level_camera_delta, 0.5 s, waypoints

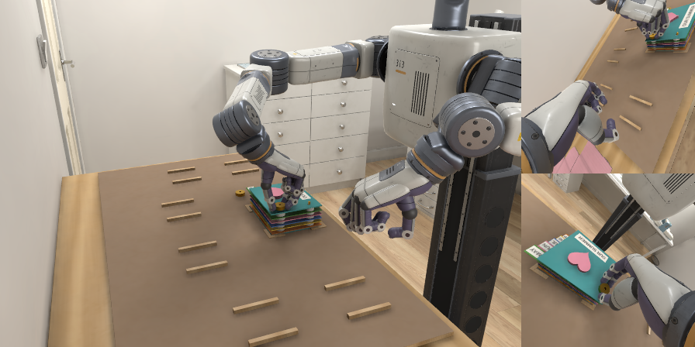R 39 441 891, 0 100 0, 90 0 43, 16, tips 15 25 125, 24 57 125, 6 56 125, -10 43 56, -22 42 51. L 174 372 622, 0 100 0, 97 0 -25, 20, tips 17 -23 107, 17 -71 108, 6 -44 74, -10 -40 66, -21 -39 59. Base. Camera 518, -1 39 92, 100 2 0

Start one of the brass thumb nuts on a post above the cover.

R500501495499618501485t501515496i498492497m500493497r500500500l500500500 L500500500500500500499t500500500i500500500m500500500r500499500l500500500 B500500500
